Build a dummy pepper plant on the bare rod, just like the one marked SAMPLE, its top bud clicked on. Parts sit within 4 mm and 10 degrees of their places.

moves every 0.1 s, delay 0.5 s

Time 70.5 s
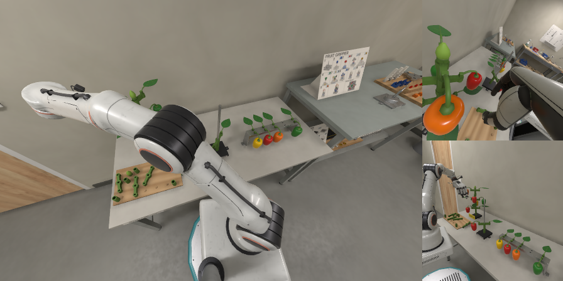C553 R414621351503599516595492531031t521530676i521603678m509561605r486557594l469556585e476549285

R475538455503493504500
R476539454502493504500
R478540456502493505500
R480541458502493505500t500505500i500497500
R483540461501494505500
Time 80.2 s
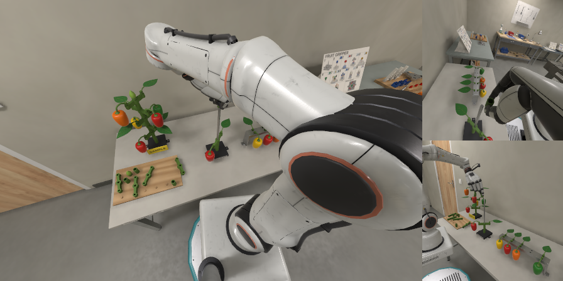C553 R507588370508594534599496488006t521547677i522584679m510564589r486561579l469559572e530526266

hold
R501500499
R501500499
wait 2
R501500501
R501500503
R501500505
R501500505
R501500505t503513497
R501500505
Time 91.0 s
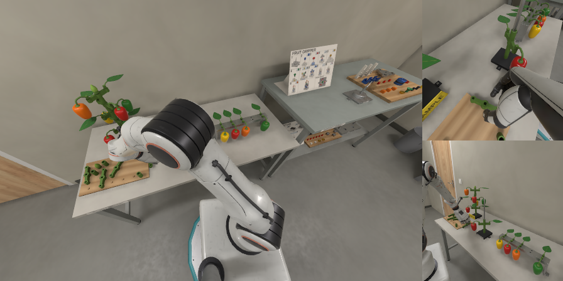C553 R401676358449584518579537549023t521536677i522598678m509561604r486557593l470555584e480548290

hold
R500499499
hold
hold
hold
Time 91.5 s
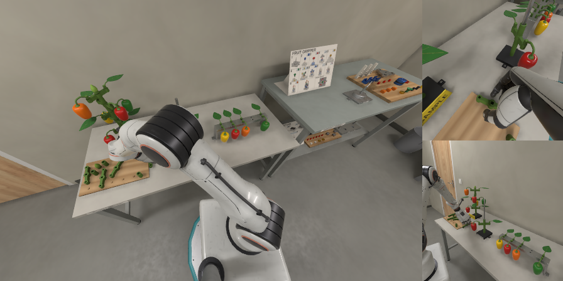C553 R398679361449584518579537549023t521535676i521598678m509561605r486557594l470555584e478550291

R505505498501502499500t500501500i500499500
R508512497501503498500t500505499i501495499m500500499r500500498l501500499
R507515496501503498500t500501500i500499500m500501501r499500500l501500500
R503513497501502498500t500505499i500495499m500500499r500500498l501500499
R500512497501501499500t500498501i499501501m500501501r500500501l500500501
R497510498t500502500i500498500m499500500r501500500l501500500
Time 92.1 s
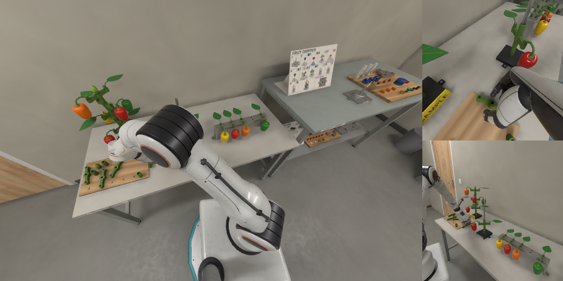C553 R398679360449584519579537549023t521535676i521598678m509561605r486557594l470555584e477551291

Rt500497501i500502501m500500501r500500501l500500501
R500500499i500501500
hold
Rt500503500i500497500
Rt500506500i500495500
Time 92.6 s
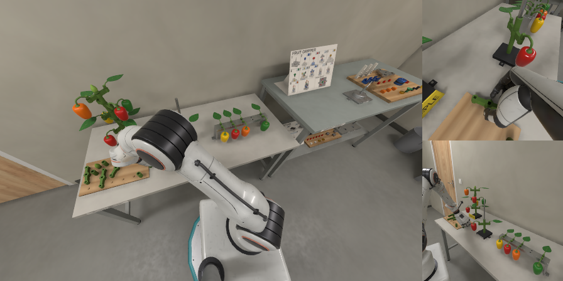C553 R400687359452585522582534546019t521538676i521595678m509562604r486557593l470555584e473555291

hold
Rt500505500i500494500
Rt500504500i500495500
Rt500504500i500494500
Rt500501499i500498499
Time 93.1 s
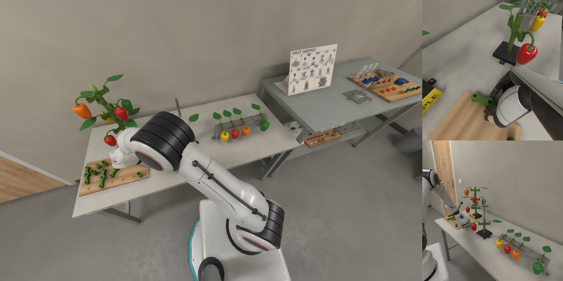C553 R399688359452585522582534546019t522538677i522595678m509561605r486557594l470555584e473555291

Rt500504498i500494498m500500499r500500499l501500499
Rt500509497i501491497m500500496r500500496l501500496
Rt501512497i502489497m500499495
Rm500500495r500500496l501501496
R501494500m500500495r500500496l501501496
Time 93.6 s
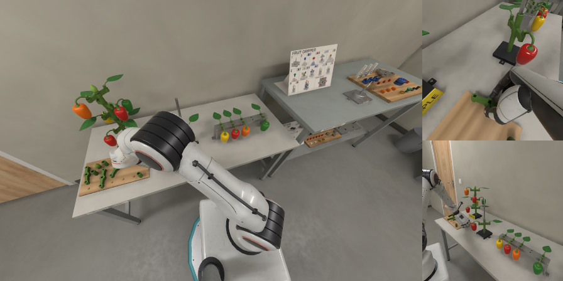C553 R399688359452585522582534546010t522544677i522589679m509561605r486557594l470555584e473555291

R501488500i501489497m500500495r500500496
R500482500t501511497m500500496r500501496l500501497
R501481499i501488497m500500496r500501496l500501497
R501484499t501512497m500500496r500501496l500501497
R501490500m500500496r499501496l500501497
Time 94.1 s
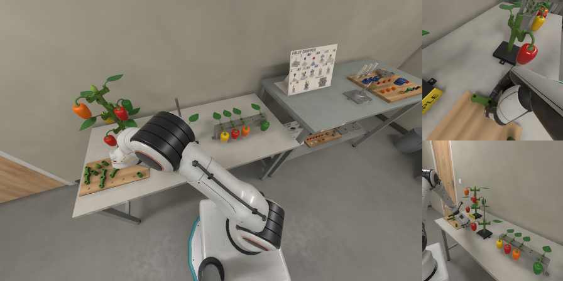C553 R399688359452585522582534546009t521545676i522588678m509562599r486557588l470556579e473554291

R500495500m500501496
hold
Rm500502498r500502498l500501499
hold
R502497500
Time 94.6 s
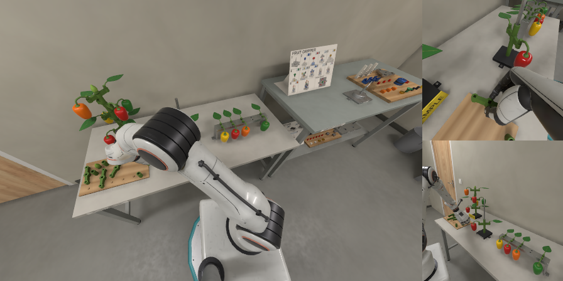C553 R399680359452585522582534547009t521545676i522588678m510562592r486558582l470558574e476551290

R504491500r499502499
R507482502500499499500
R514471504499496497500
R522462506498494495500
R528453508498492494500
R531448509499491494500
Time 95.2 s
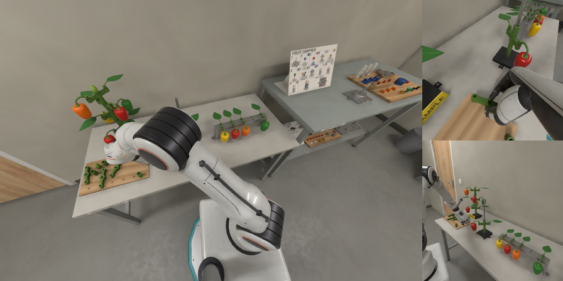C553 R400678359452585522582534546010t521545676i522588678m510564589r486560580l469559573e477550289

R533443509500490495500
R533444508500489495500
R532443509501489495500
R531443510502489495500
R531445510503490496500
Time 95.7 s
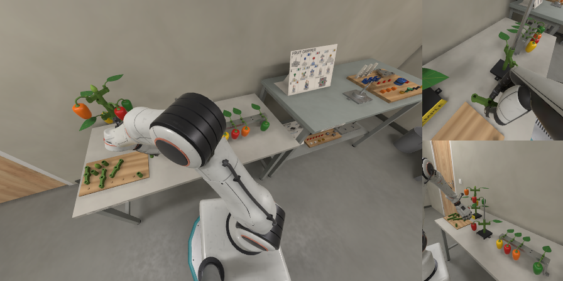C553 R412657362457589515578529556010t521545676i522588678m510564589r485561579l469559572e492538286

R532444511504490496500
R533443512505490496500
R533446513506490497500
R534449515507491497500
R536451518508493496500
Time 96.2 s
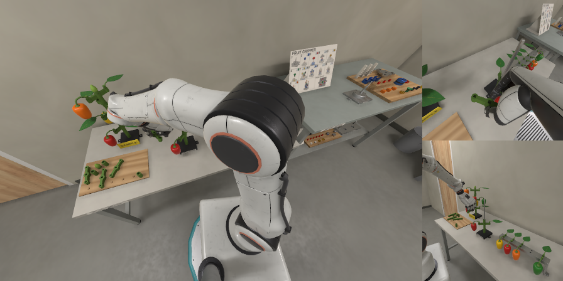C553 R429627367461592509567521571010t521545676i522588678m510564589r485561579l469559572e513529277

R537457522509494496500
R537465525509494496500
R533479525507496496500
R526492523505498496500
R516501518
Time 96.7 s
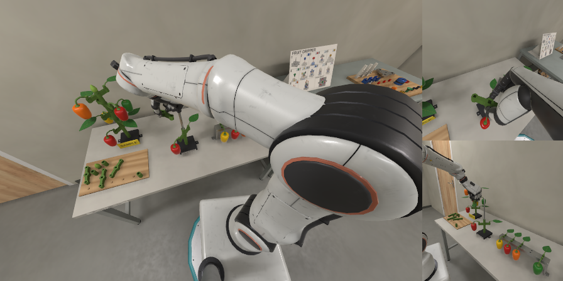C553 R447599374465593513554509584010t521545676i522588678m510564589r485561579l469559572e529526265

R507506511502501499500
R502505505502501499500
hold
hold
hold
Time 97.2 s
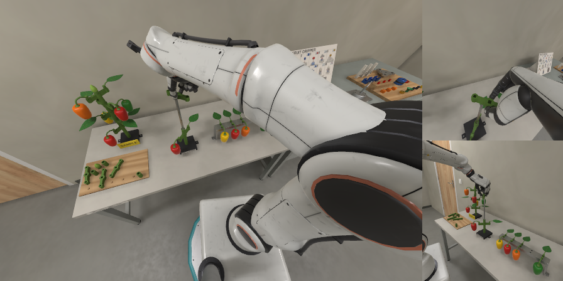C553 R462589387470593519548497588010t521545676i522588678m510564589r485561579l469559572e533526262

hold
hold
hold
hold
hold
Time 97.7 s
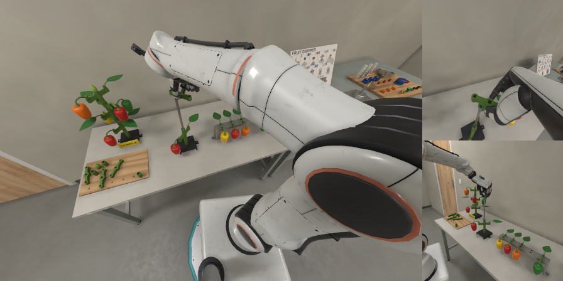C553 R462591388471593521548495587010t521545676i522588678m510564589r485561579l469559572e532526262

R500499499
R498499499
R497499499
R496500499
R496500500
R496500500
R496499499
R496499499
R496499500
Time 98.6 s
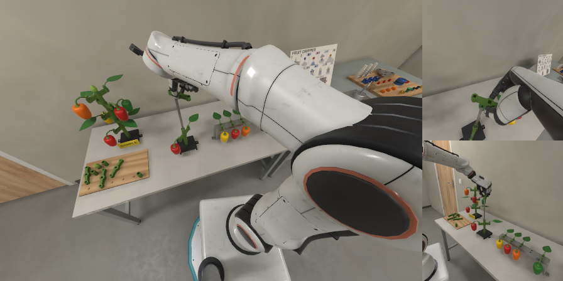C553 R461591388471593521548495587010t521545676i522588678m510564589r485561579l469559572e532526263

R496500500500500501500
R497501499
R498502499
R500503500
R501504500
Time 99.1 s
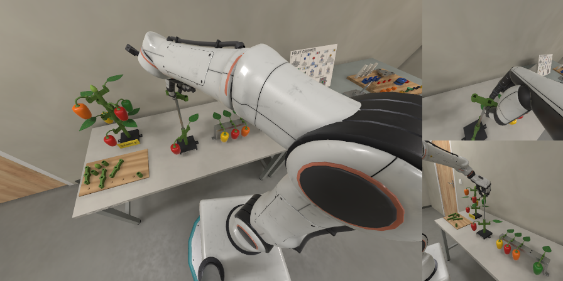C553 R458591388471593521548495587010t521545676i522588678m510564589r485561579l469559572e531526265

R501504500
R501505500
R501504499
hold
hold
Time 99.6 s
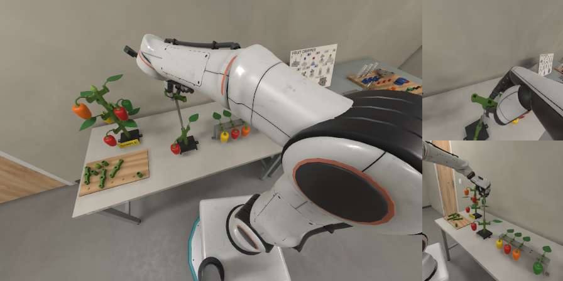C553 R457593388471593521548495587010t521545676i522588678m510564589r485561579l469559572e530526265

hold
R501507499
R501517499501499500500
R501530500
R502538500
R502546499
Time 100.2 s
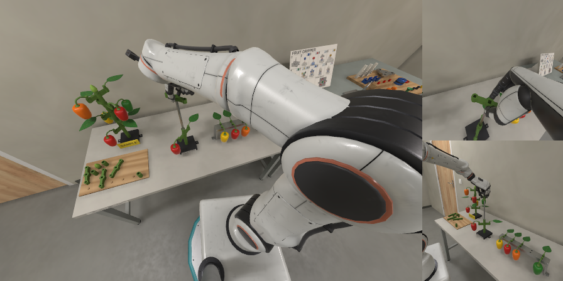C553 R457594388471593521548495587010t521545676i522588678m510564589r485561579l469559572e530526265

R501547499
R501548499
R502547499
R502546499
R501541499
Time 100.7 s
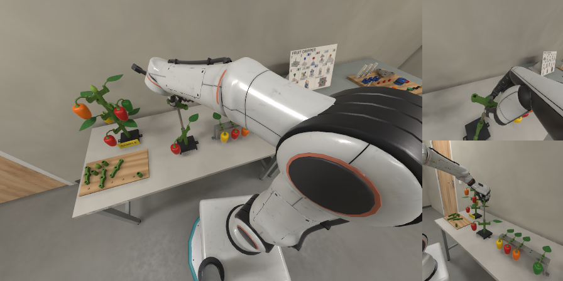C553 R457609388471593522547495588010t521545676i522588678m510564589r485561579l469559572e528526268

R502536499
R502526499
R501516499
R501510500
R502504500
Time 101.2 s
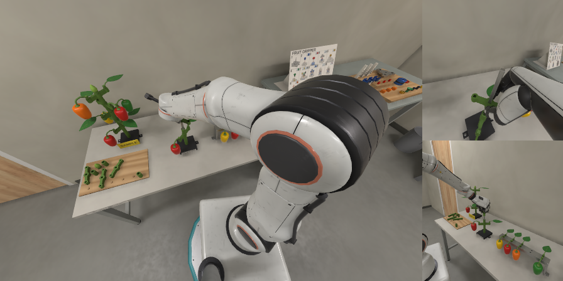C553 R457635388471593521547495588010t521545676i522588678m510564589r485561579l469559572e521527276

R502501500
hold
hold
R501499499
hold
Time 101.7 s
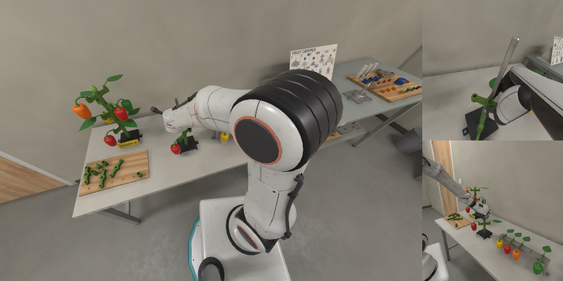C553 R457646388470593521547495588010t521545676i522588678m510564589r485561579l469559572e518528280

Rt501508498i501491497
Rt500503499i500497499
R501498500t500499500i500501500
Rt500499500i500501500
Rt500498500i500502500
Rt500498500i500502500
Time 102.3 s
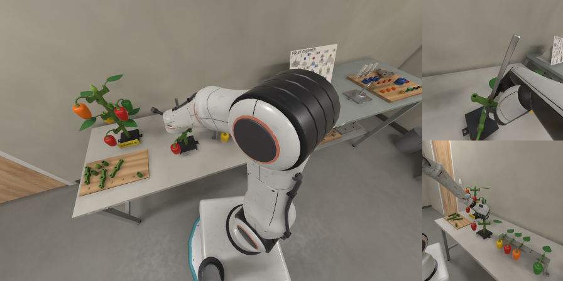C553 R457646388471593522548495588010t522545676i522588678m510564589r485561579l469559572e517528280

Rt500494500i500506500m500499502r500499502l500499502
R501499499m500500503l500500504
R503497498m499498510r500497508l500499505
R506491497t500493500i500507500m499500508r500498505l502497508
R511485495t500493500i500507500m499499505r501496506
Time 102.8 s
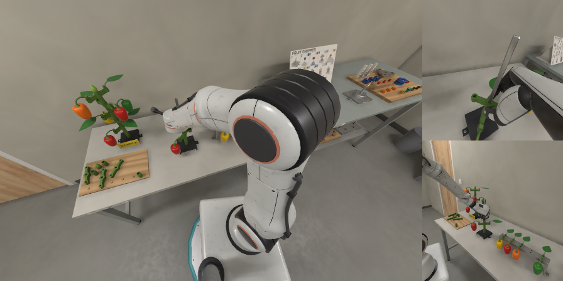C553 R457646389471593522548495588014t521542676i522591678m510564589r485561579l469559572e517528280

R517480492m500500503r501498505l501499503
R521479492500501499500m500500503l500500503
R522480497499502497500m500500503r500500503
R524482507497505494500m500500503r499500502
R529484521494510488500m500500503r499501502l501499501
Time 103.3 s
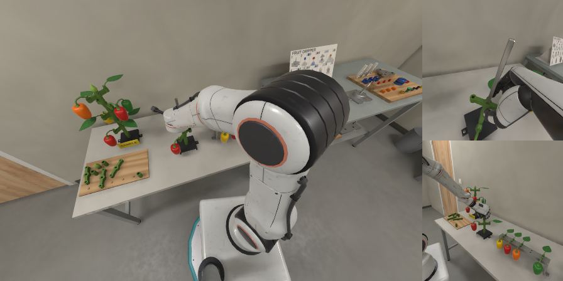C553 R459643387470593522548495588028t521533676i522601678m509563598r486557587l469556581e520527277

R533490530490513483500m500500503r500501502
R535499535485515480500m500500503
R534506535483515480500
R529512529482514482500
R527515525482513483500
